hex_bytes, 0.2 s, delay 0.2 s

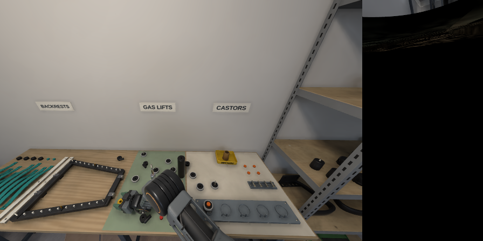R -346 738 376, -90 37 23, -25 0 -97, 52. Base. Camera 766, 0 49 87, 100 0 0

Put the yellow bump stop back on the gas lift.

800802801800800800FFF800800800
